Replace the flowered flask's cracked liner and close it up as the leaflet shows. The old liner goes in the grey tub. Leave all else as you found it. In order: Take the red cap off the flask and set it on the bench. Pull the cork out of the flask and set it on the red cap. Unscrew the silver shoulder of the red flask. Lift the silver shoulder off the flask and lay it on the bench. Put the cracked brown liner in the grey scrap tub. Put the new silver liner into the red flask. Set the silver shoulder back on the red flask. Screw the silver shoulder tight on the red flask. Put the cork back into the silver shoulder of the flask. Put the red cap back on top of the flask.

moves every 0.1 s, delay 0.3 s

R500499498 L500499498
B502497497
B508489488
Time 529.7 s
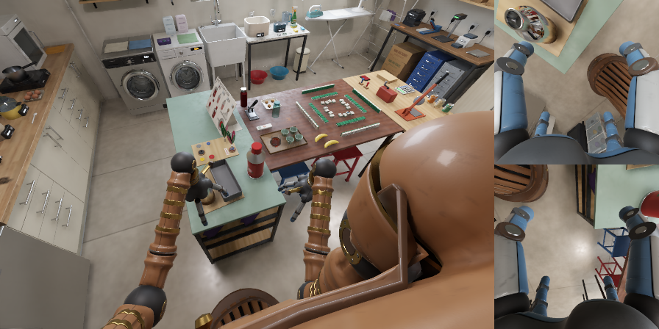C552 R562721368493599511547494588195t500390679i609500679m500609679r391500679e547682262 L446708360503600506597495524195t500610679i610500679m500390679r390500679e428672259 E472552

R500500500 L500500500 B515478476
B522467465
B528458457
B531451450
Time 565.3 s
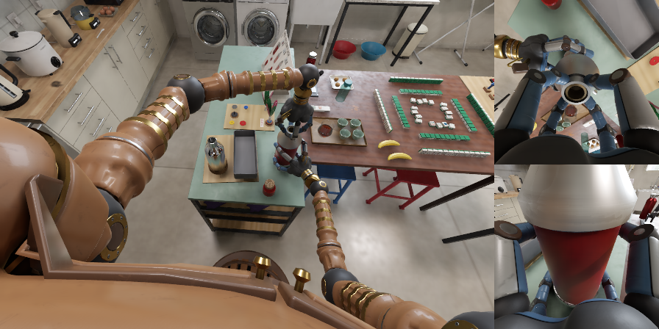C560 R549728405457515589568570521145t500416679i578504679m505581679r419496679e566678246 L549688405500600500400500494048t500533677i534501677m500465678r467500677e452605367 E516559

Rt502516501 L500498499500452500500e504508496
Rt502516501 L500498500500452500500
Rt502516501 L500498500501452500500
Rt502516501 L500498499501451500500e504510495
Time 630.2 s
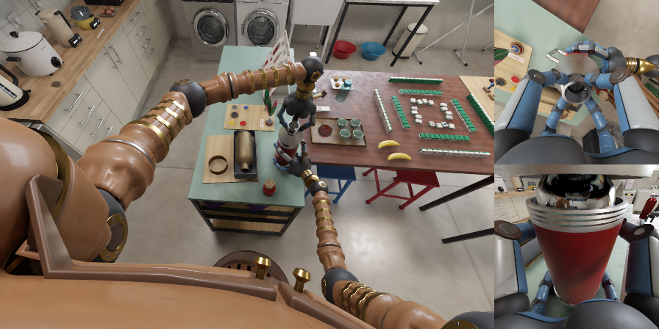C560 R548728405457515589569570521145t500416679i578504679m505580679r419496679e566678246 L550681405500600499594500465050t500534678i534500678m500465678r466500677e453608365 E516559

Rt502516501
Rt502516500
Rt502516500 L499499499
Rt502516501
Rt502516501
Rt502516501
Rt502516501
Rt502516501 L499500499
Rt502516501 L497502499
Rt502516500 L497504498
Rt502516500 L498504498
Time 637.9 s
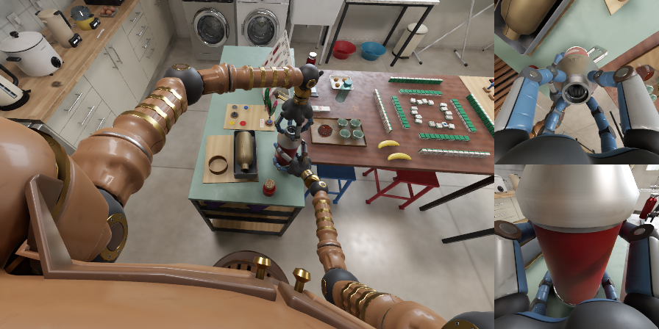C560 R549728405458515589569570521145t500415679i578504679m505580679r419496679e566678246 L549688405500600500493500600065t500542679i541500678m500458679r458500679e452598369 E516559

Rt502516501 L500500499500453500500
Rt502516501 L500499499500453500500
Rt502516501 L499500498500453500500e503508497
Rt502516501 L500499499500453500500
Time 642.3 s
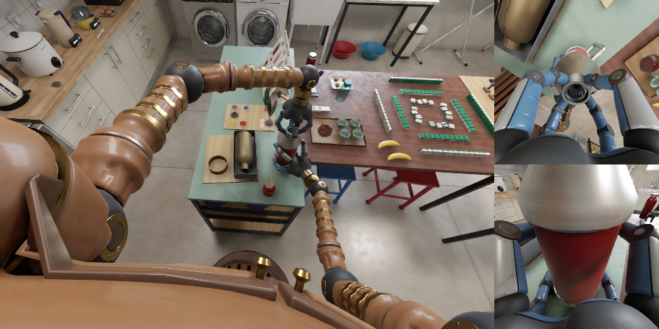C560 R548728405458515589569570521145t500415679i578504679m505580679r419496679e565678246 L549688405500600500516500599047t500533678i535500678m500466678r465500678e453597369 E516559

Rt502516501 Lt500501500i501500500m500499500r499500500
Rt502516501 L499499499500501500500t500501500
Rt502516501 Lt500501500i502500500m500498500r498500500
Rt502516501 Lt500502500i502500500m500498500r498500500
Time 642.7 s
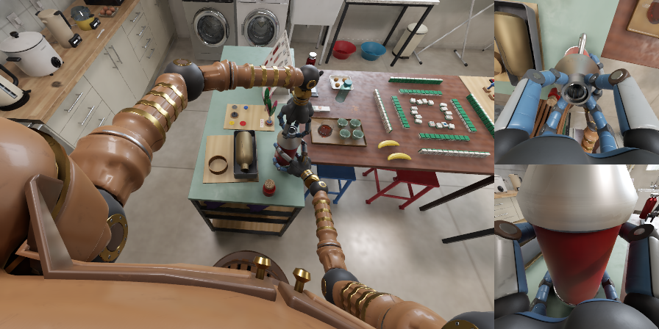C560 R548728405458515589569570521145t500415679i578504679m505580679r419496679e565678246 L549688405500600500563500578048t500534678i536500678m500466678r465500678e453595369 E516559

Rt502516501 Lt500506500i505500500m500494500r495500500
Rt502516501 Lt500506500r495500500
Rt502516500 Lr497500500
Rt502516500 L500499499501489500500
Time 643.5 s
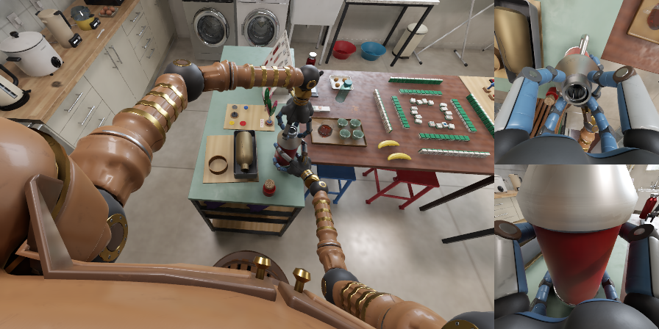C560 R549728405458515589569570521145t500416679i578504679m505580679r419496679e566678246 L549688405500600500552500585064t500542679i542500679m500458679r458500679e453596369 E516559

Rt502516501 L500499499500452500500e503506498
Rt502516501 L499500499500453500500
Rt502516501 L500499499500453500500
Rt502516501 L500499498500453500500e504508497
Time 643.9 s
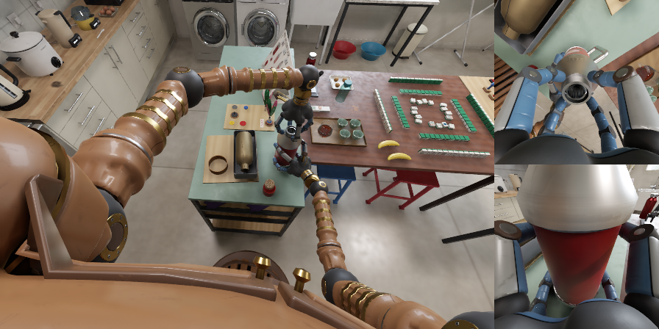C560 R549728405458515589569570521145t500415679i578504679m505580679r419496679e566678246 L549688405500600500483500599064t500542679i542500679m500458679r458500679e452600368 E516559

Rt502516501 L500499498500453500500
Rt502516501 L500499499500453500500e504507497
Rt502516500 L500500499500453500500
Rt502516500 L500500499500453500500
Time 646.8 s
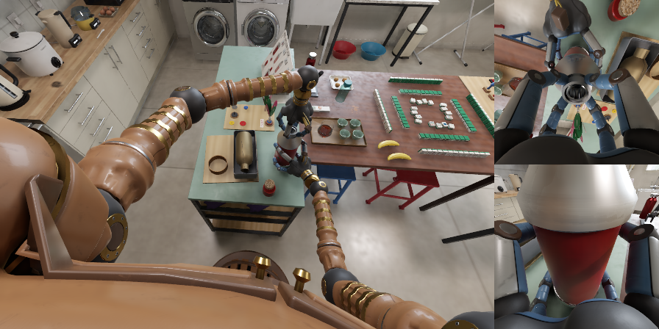C560 R548728405458515589569570521145t500415679i578504679m505580679r419496679e566678246 L549689405501600500440501420049t500534678i534499678m500465678r466501678e452612364 E516559

Rt502516501 L499500499500547501500
Rt502516501 L499500499500547501500
Rt502516501 L499500499500547500500e504492503
Rt502516501 L499500499500547500500
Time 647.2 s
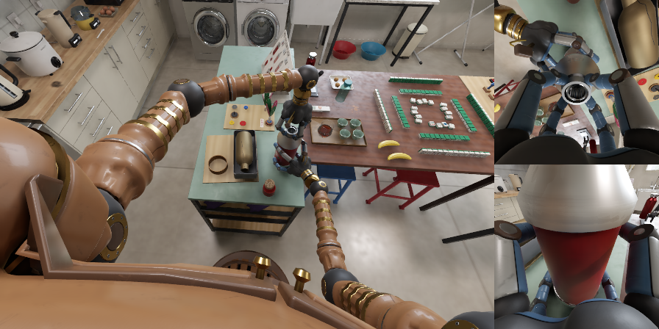C560 R548728405458515589569570521145t500415679i578504679m505580679r419496679e565678246 L549689405501600500402501481049t500534678i534499678m500465678r466500678e452607366 E516559

Rt502516501 L499500499500547500500
Rt502516500 L499500499501547500500e503493502
Rt502516500 L499500499501546500500
Rt502516501 L499500499500535500500
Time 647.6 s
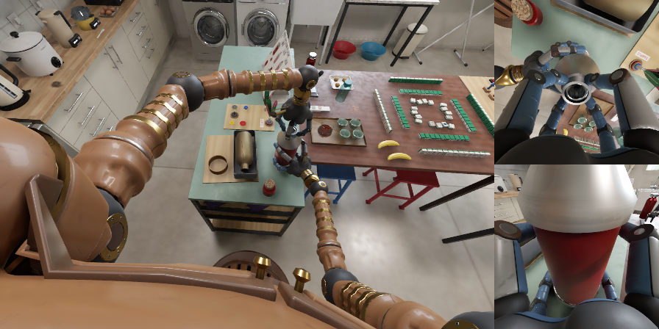C560 R548728405458515589569570521145t500415679i578504679m505580679r419496679e566678246 L549689405500600500414501550049t500534678i534499678m500465678r466500678e452603367 E516559

Rt502516501 L499500499500522500500
Rt502516501 L499499499501516500500e505495502
Rt502516501 L499499499501514500500r528498485
Rt502516501 L499500499500514500500
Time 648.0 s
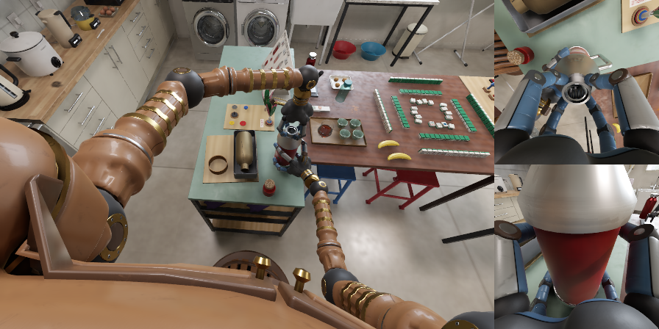C560 R548728405458515589569570521145t500416679i578504679m505580679r419496679e566678246 L549689405500600499461501592049t500534678i534499678m500465678r466500678e452601368 E516559

Rt502516501 L499500499500515500500
Rt502516501 L499500499501515500500
Rt502516500 L499500499501515500500
Rt502516500 L499500499500515500500t500480490i471502485r528496485
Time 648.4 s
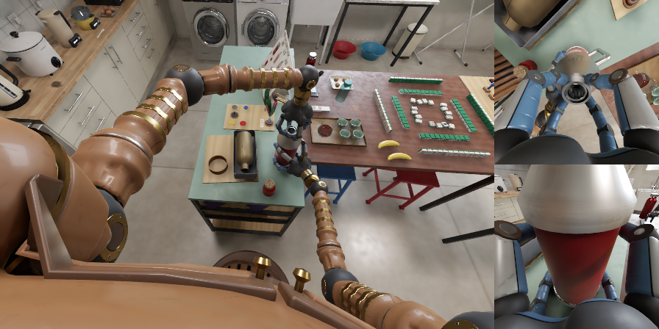C560 R548728405458515589569570521145t500415679i578504679m505580679r419496679e565678246 L549689405500600499484501599049t500534678i534499678m499465678r466501678e453599369 E516559

Rt502516501 L499500499500515500500
Rt502516501 L499500499501515500500
Rt502516501 L499500499501516500500e504496501
Rt502516501 L499500499500516500500
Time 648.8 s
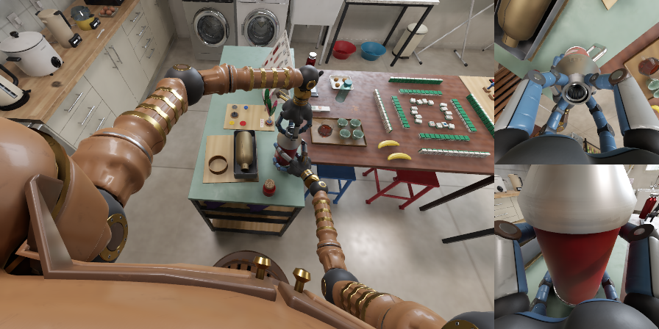C560 R548728405458515589569570520145t500416679i578504679m505580679r419496679e565678246 L549689405500600500506500600049t500534678i534498678m499465678r466501678e453598369 E516559

Rt502516501 L500500499500515500500i472506485m505529485r528492485
Rt502516500 L500500498500512500500i471505485m505529485r529496485
R500499499500500500500t502517500 L499499499500499500500
Rt502516500
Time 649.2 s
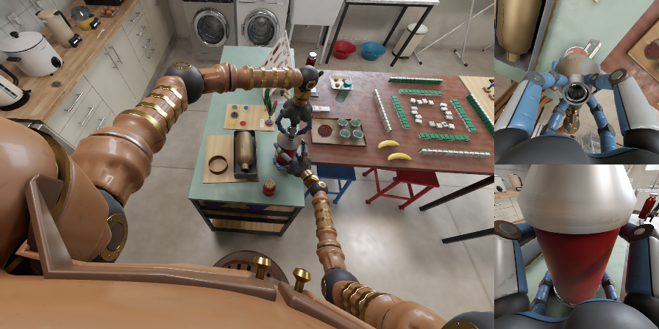C560 R549728405458515590569570520145t500415679i578504679m505580679r419496679e565678246 L549689405500600500528500596048t500533678i534495678m495465678r465504678e453597369 E516559

Rt502516501
Rt502516501
R500499499t502516501
Rt502516501 Lt500484493i475504488m504525488r525496488
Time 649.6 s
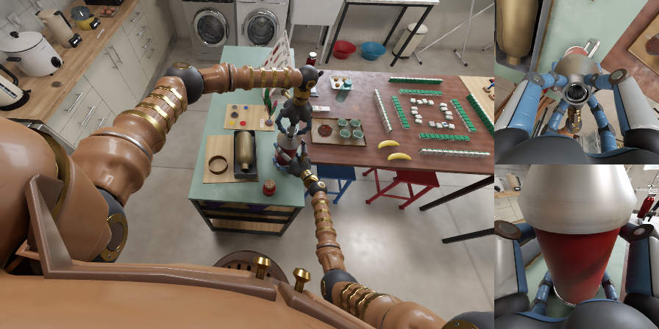C560 R549728405459516590569570519145t500416679i578504679m505580679r419496679e565678245 L549689405500600499531500595048t500533678i534494678m495465678r465505678e453598369 E516559

Rt502516501 Lt500493497i489502496m502511496r511498496
Rt502516501 L499498499t500501500i501500500m500499500r499500500
Rt502516501 Lt500501500
Rt502516501 L500497499t500501500i502500500m500498500r498500500
Rt502516501 Lt500502500i503500500m500498500r498500500
Rt502516501 Lt500504500i505500500m501496500r496500500
Rt502516500 Lt500507500i508503500m503494500r494498500
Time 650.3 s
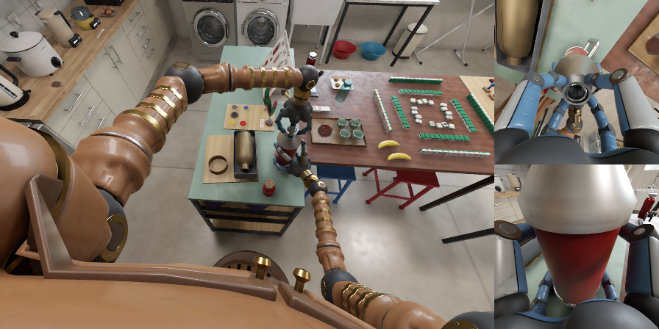C560 R548728405459516590569570520145t500415679i578504679m505580679r419496679e565678245 L549689405500600500531500595051t500535678i535494678m495464679r464505679e452597369 E516559

Rt502516500 Li506504500m504495500r495496500
Rt502516501 Lt500504500i504504500
Rt502516501 Li502503500
Rt502516501 Lm501499500r499499500
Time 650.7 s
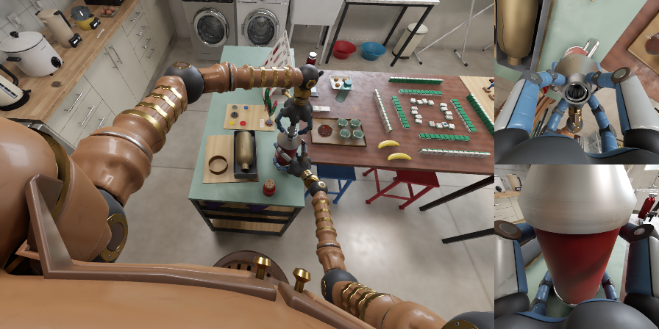C560 R549728405459516590569570520145t500416679i578504679m505580679r419496679e565678245 L549688405500600500532500595060t500539678i540495678m496460679r460504679e453597369 E516559

Rt502516501 Lr499499500
Rt502516501 L499489499
Rt502516501 L499477498
Rt502516501 L494466494e492483505
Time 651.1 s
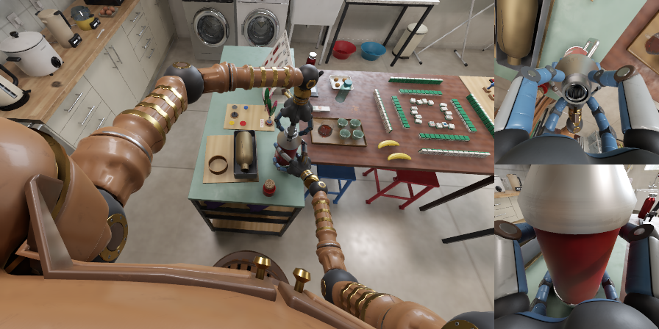C560 R549728405459516590569570520145t500416679i578504679m505580679r419496679e565678245 L549688405500600500532500595067t500543678i544499678m499457679r457501679e453597369 E516559

Rt502516501 L486462488500501500500e482479506
Rt502516500 L474469480
Rt502516500 L464482470499501500500
Rt502516501 L460492463499502500500
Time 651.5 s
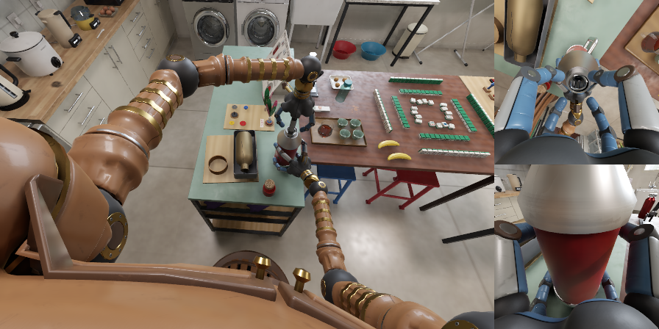C560 R548728405459516590569570520145t500415679i578504679m505580679r419496679e565678245 L547678403501600500532500595067t500543678i544499678m500456679r456500679e450593370 E516559

Rt502516501 L462497459e461502496
Rt502516501 L471500453499501501500e471501496
Rt502516501 L480501449499501501500
Rt502516501 L488507447
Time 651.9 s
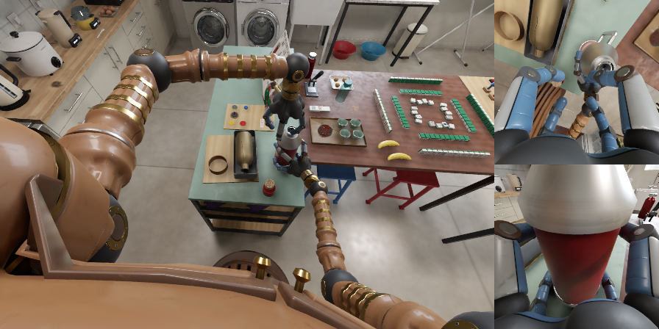C560 R549728405459516590569570520145t500416679i578504679m505581679r419496679e565678245 L533670390501600501534499594067t500543678i544499678m500456679r456500679e432589371 E516559

Rt502516501 L494514449499501501500
Rt502516501 L498528458499502501500
Rt502516501 L499542470499502501500e506523495
Rt502516500 L500550480e506525494
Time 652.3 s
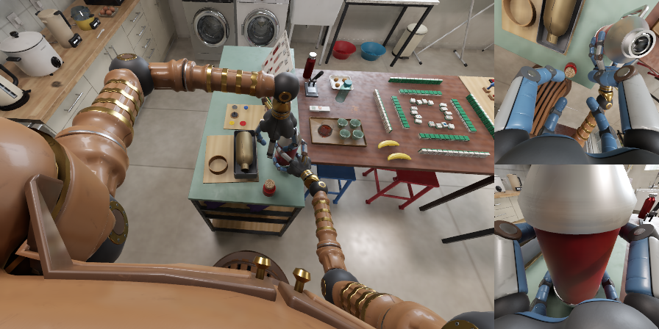C560 R549728405459516590569570520145t500416679i578504679m505581679r419496679e566678246 L525672369501600501535499594067t500543678i544499678m500456679r456500679e421591369 E516559

Rt502516500 L500552487499501500500
Rt502516501 L499552491500502500500
Rt502516501 L499550494
Rt502516501 L500540496
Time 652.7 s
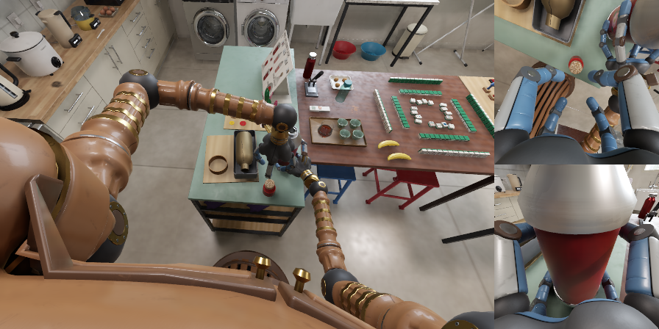C560 R549728405459516590569570520145t500416679i578504679m505581679r419496679e565678246 L524691358500600500537500593067t500543678i544499678m500456679r456500679e422601367 E516559

Rt502516501 L500527498500501499500
Rt502516501 L500514499
Rt502516501
Rt502516501
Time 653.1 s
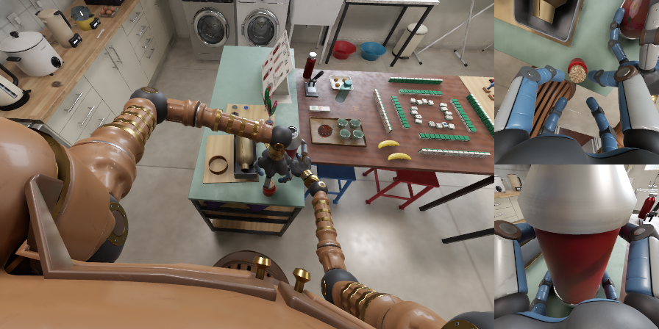C560 R549728405459516590569570520145t500416679i578504679m505581679r419496679e565678246 L524711356500600500539500592067t500543678i544499678m500456679r456500679e424612363 E516559

Rt502516501
Rt502516500 L500500499i499501500m500502500r501500500
Rt502516500 L500508500t500499500i498501500m500503499r503500499
Rt502516501 L501519500t500494498i491500497m500510497r510500497
Rt502516501 L501525500t500501500i500500501m500501500r500499500
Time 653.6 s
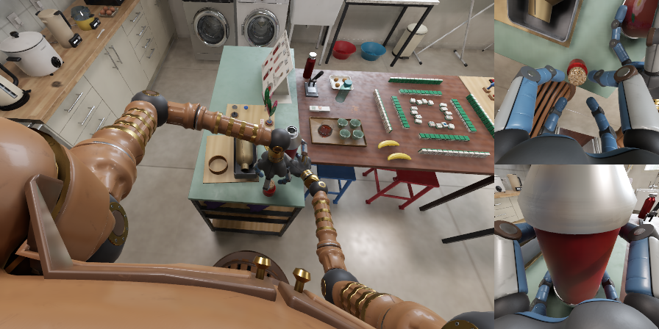C560 R549728405459516590569570520145t500416679i578504679m505581679r419496679e566678246 L524713356500600500539500592067t500543678i544499678m500456679r456500679e424614362 E516559

Rt502516501 L501526500t500496499i493500498m500507498r506500498
Rt502516501 L501522499t500502502i503500502m500496502r496500502
Rt502516501 L501517498t500500501i498500500m500501500r501500500
Rt502516501 L500510499i502500501m500498501r497500501
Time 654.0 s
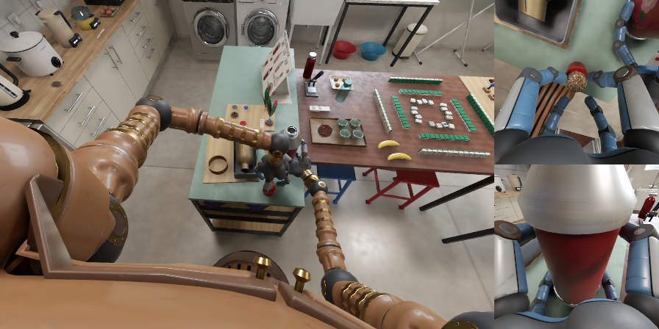C560 R549728405459516590569570520145t500416679i578504679m505581679r419496679e565678246 L525720356500600500539500592058t500540677i539500677m500462677r462500677e426618360 E516559

Rt502516501 Lt500495500i495500501m500505501r504500501
Rt502516501 Lt500489500i490500501m500510501r510500501
Rt502516500 Lt500488500i490500500r511500500
Rt502516500 Lt500495498i491500497m500509497r508500497
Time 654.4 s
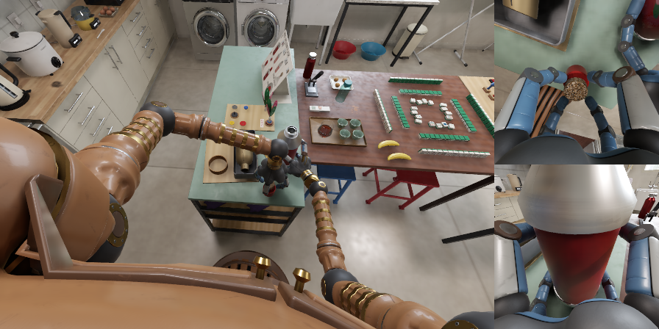C560 R549728405459516590569570520145t500416679i578504679m505581679r419496679e565678246 L525729356500600500539500592060t500541679i539500678m500462678r460500678e427622359 E516559

Rt502516501 Lt500490495i484500492m500517492r515500493
Rt502516501 Lt500485492i476500487m500524487r522500488
Rt502516501 Li478500488m501522488
Rt502516501 Li479500489
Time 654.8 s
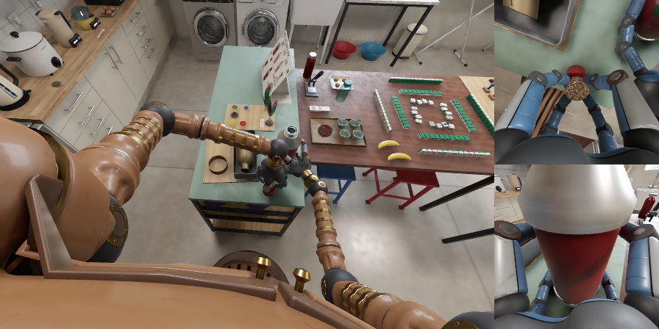C560 R549728405459516590569570520145t500416679i578504679m505581679r419496679e565678246 L525728356500600500539500592044t500532679i532500680m500468680r468500679e427622359 E516559

Rt502516501 Lm501521489
Rt502516501 Lr520500490
Rt502516501 L500489499e501492504
Rt502516501 L500475499
Rt502516500 L500461499
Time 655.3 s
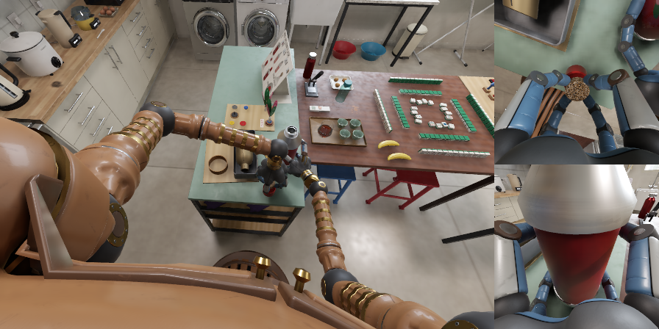C560 R549728405459516590569570520145t500416679i578504679m505581679r419496679e565678246 L525728356500600500539500592042t500532678i530500678m499470678r469500678e427622358 E516559

Rt502516500 L499452499500499500500
Rt502516501 L500447500
Rt502516501 L501446501500499501500
Rt502516501 L501445502
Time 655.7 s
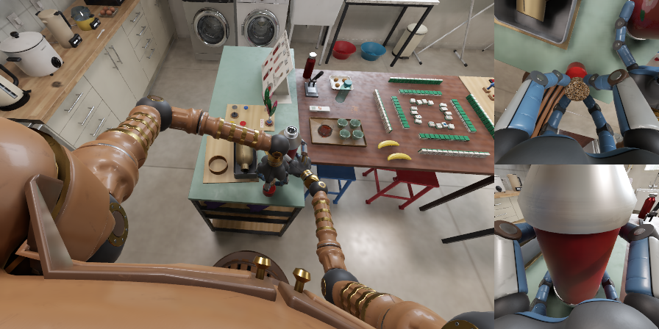C560 R549728405459516590569570520145t500416679i578504679m505580679r419496679e565678246 L525722356500600500539500592042t500532678i530500678m499470678r469500678e426617361 E516559

Rt502516501 L502445503e500471511
Rt502516501 L503446504499499500500e502470510
Rt502516501 L504446506
Rt502516501 L505447509500499501500
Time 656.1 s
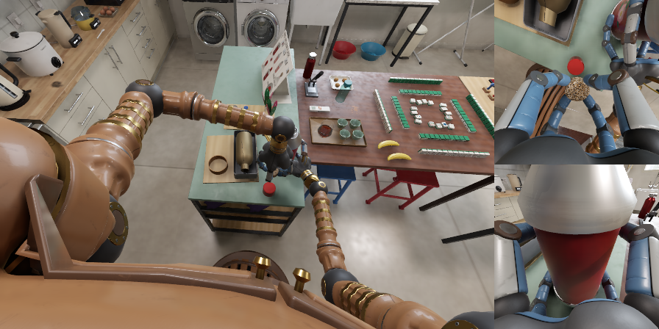C560 R549728405459516590569570520145t500416679i578504679m505581679r419496679e566678246 L525696357501600501538499593042t500532678i530500678m499470678r469500678e423606365 E516559

Rt502516501 L507448512
Rt502516500 L510450517499499500500
Rt502516500 L512453523499499500500e512472507
Rt502516501 L516461530
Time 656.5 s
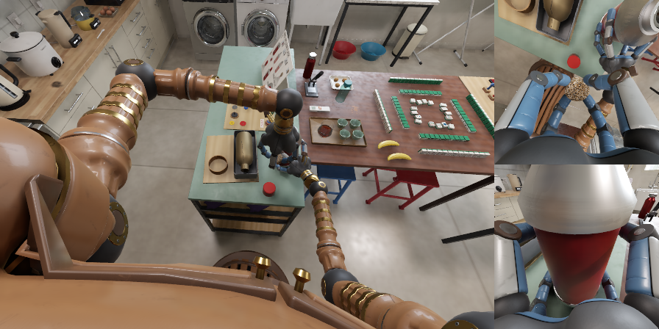C560 R549728405459516590569570520145t500416679i578504679m505581679r419496679e566678246 L526673360501600501537499593042t500532678i530500678m499470678r469500678e423593369 E516559

Rt502516501 L520469536500499500500
Rt502516501 L522482542
Rt502516501 L523494545501499500500e528493503
Rt502516501 L523506545501499500500e531498502
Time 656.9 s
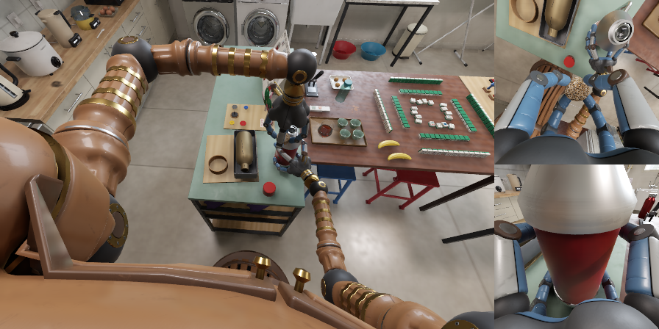C560 R549728405459516590569570520145t500416679i578504679m505581679r420496679e566678246 L532652370500600500536500593042t500532678i530500678m499470678r469500678e428581372 E516559

Rt502516501 L523515544501499500500e530504500
Rt502516501 L519527538501499500500
Rt502516501 L515537531
Rt502516500 L510544521502499499500
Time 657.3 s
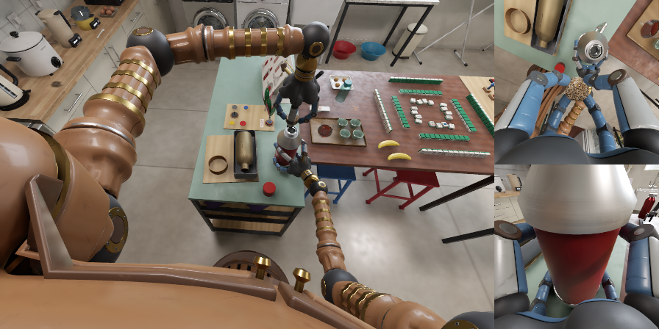C560 R549728405459516590569570520145t500416679i578504679m505581679r419496679e565678245 L542649389500600499534501594042t500532678i530500678m499470678r469500678e439578373 E516559

Rt502516500 L505545511e513522496
Rt502516501 L502537504502499499500
Rt502516501 L500525501
Rt502516501 L499514499
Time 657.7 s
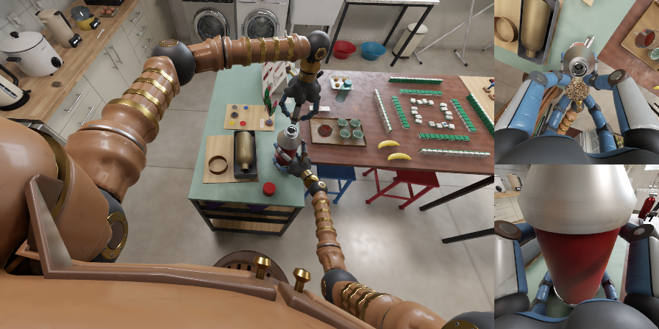C560 R548728405459516590569570520145t500416679i578504679m505580679r419496679e565678245 L548664403500600498533502594042t500532678i530500678m499470678r469500678e450586372 E516559

Rt502516501
Rt502516501
Rt502516501
Rt502516501 Lt500484492i479501490m501520490
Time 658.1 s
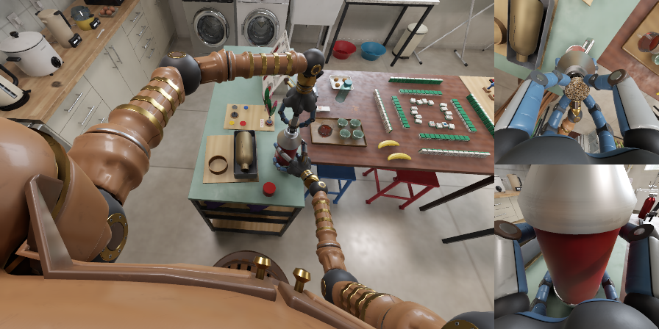C560 R549728405459516590569570520145t500416679i578504679m505580679r419496679e565678245 L549676405500600500532500595042t500532678i530500678m499470678r469500678e452591370 E516559

Rt502516501 L499501498
Rt502516501 L498502496
Rt502516500 L498503497
Rt502516500 L499504498
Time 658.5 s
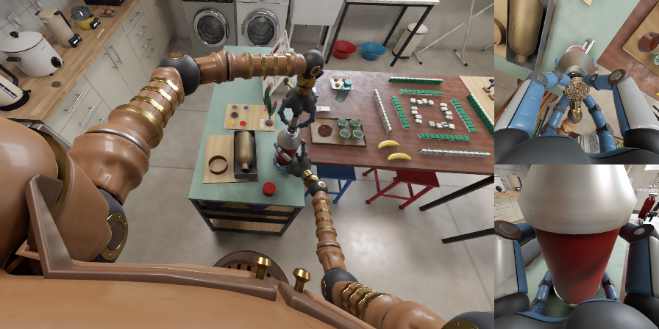C560 R549728405459516590569570520145t500416679i578504679m505580679r419496679e565678245 L549676405500600500532500595042t500532678i530500678m499470678r469500678e451591370 E516559

Rt502516501 L499505499
Rt502516501 L500505499
Rt502516501 L500504499
Rt502516501 L500504498
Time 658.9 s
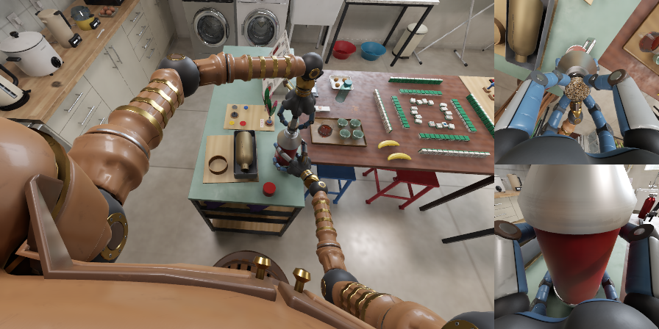C560 R549728405459516590569570520145t500416679i578504679m505581679r419496679e565678245 L549678404500600500532500595042t500532678i530500678m500470678r469500678e451592370 E516559

Rt502516501 L499504499
Rt502516501 L499505499
Rt502516501 L500504499
Rt502516501 L500504498
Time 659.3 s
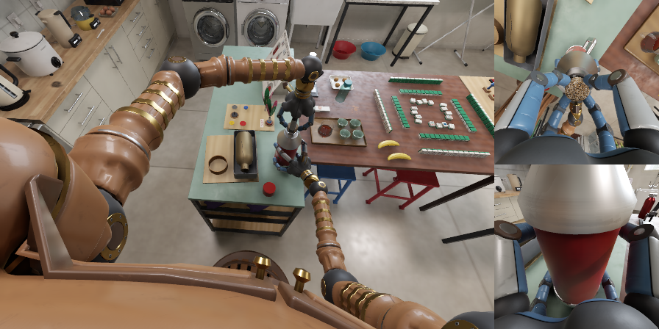C560 R549728405459516590569570520145t500416679i578504679m505580679r419496679e565678245 L549680404500600500532500595042t500532678i530500678m500470678r469500678e451594370 E516559

Rt502516501 L500504498
Rt502516500 L499505499
Rt502516500 L499503499
Rt502516501
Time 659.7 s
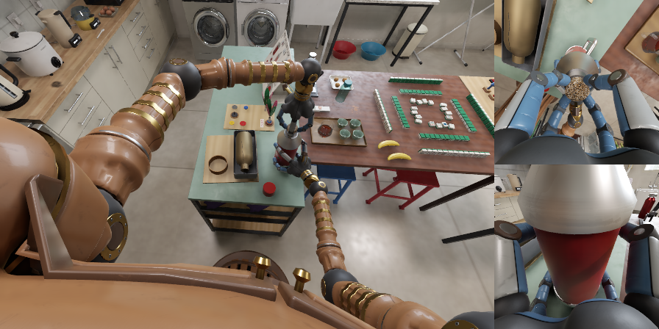C560 R549728405459516590569570520145t500416679i578504679m505580679r419496679e565678245 L549683404500600500532500595042t500532678i530500678m500470678r469500678e451595370 E516559

Rt502516501
Rt502516501
Rt502516501 L500499499
Rt502516501
Rt502516501
Rt502516501
Rt502516501 Lt500485493i480501490r519501491
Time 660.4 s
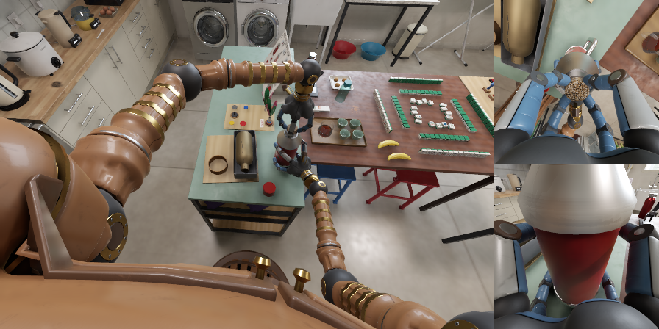C560 R549728405459516590569570520145t500416679i578504679m505580679r419496679e565678246 L549683405500600500532500595042t500531678i530500678m500470678r469500678e451596370 E516559

Rt502516500 L499500499t500493497i490500496m500510496r509501496
Rt502516500 L499501499500499500500t500501500i500500501m500500501r501500500
Rt502516501 L499502498i501500500m500499500r499500500
Rt502516501 L499502498500501500500t500501500i501500500m500499500r499500500
Rt502516501 L499501499t500502499i502500499m500498499r498500499
Rt502516501 Lt500499499i499500499m500500499r501500499
Rt502516501 L500491499t500505500i507500500m500493500r495500500
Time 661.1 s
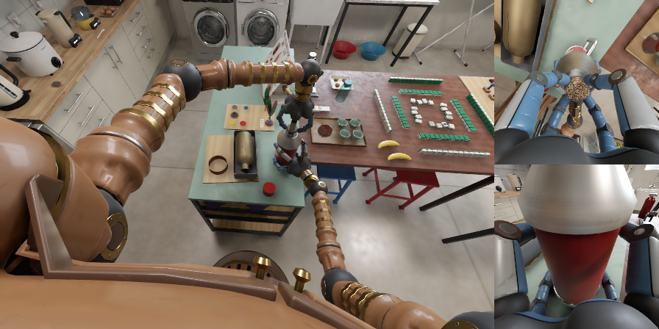C560 R549728405459516590569570520145t500416679i578504679m505581679r419496679e565678246 L549683405500600500531500595045t500533678i532500679m500468679r467500678e451596370 E516559

Rt502516501 L500480499t500511501i512500500m500487500r488500501
Rt502516501 L498468496500499500500t500517501i517500500m500483500r483500501
Rt502516501 L495460491t500512501m500487501e493480505
Rt502516501 L491459482i508500500e487479505
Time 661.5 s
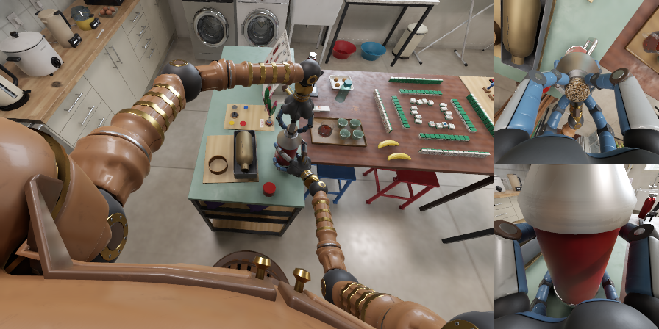C560 R549728405459516590569570520145t500416679i578504679m505580679r419496679e565678245 L549683404500600500533500595049t500535678i534500678m500466678r466500678e451596369 E516559

Rt502516500 L486464470500499500500e482485504
Rt502516500 L480474461e476491502
Rt502516501 L477483456499499501500
Rt502516501 L477493453
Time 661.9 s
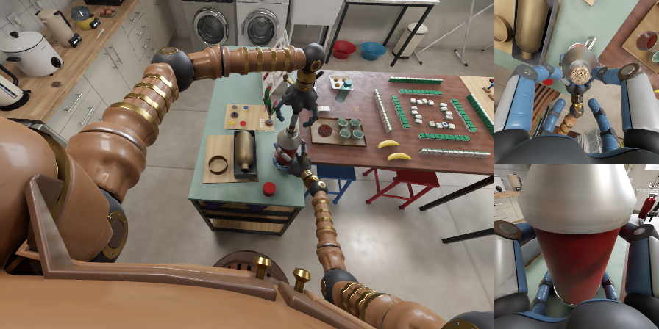C560 R549728405458516590569570520145t500416679i578504679m505580679r419496679e565678245 L547667401501600501532499595082t500551679i550500678m499450679r450500679e446588371 E516559

Rt502516501 L477501452
Rt502516501 L478512455499499501500e479511496
Rt502516501 L480523459e483515495
Rt502516501 L484534465499499500500e487523493
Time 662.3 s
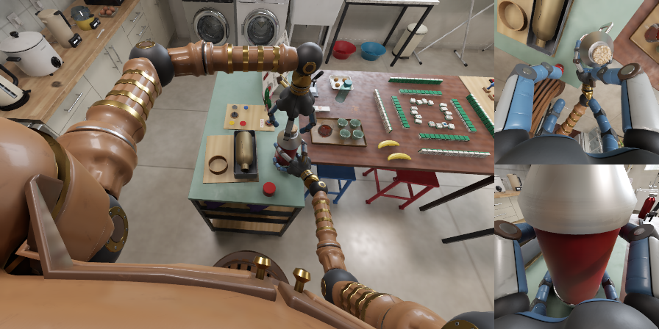C560 R549728405459516590569570520145t500416679i578504679m505581679r419496679e565678246 L538659383501600501530499595083t500551679i552500678m499449679r449500679e434586372 E516559

Rt502516501 L487542471498499500500e490527492
Rt502516501 L490546478e494527492
Rt502516500 L492548484500499501500e497527492
Rt502516500 L494549487500499500500e499527491
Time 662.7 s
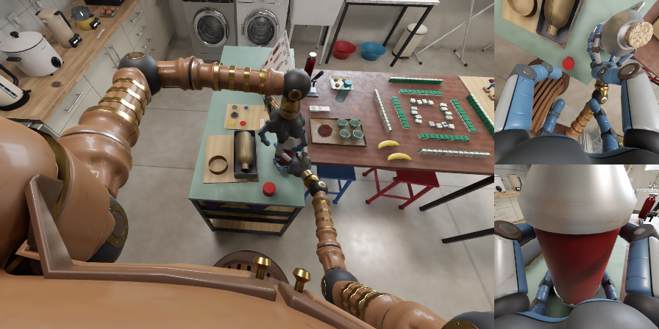C560 R549728405458516590569570520145t500416679i578504679m505581679r419496679e566678246 L529668366501600501529499596083t500552679i552500678m499449679r449500679e425593369 E516559

Rt502516501 L495550489500499500500e499527490
Rt502516501 L497551492e501527490
Rt502516501 L498551494500499500500e503526490
Rt502516501 L498549496
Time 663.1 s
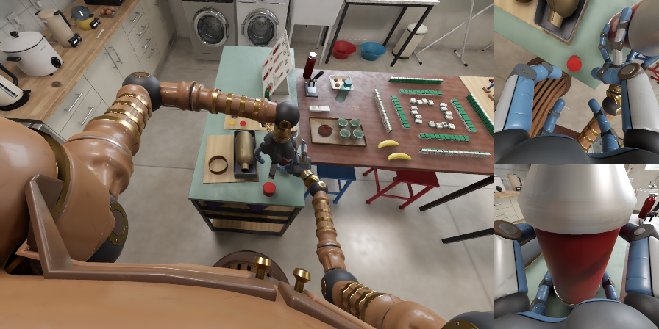C560 R549728405459516590569570520145t500416679i578504679m505581679r419496679e565678246 L526689358500600500527500596083t500551679i552500678m499449679r449500679e423604366 E516559

Rt502516501 L499546497501499499500
Rt502516501 L500538498
Rt502516501 L499528498
Rt502516501 L499516499
